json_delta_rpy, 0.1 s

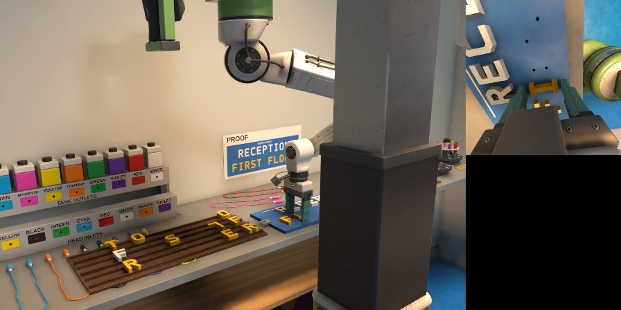R 427 -279 881, 0 0 -100, -100 0 0, 64. Base. Camera -552 637 1406, 81 -54 -23, -56 -83 -2

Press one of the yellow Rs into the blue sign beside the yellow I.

{"arm": {"position": {"x": 3.6, "y": 5.1, "z": 12.0}}}
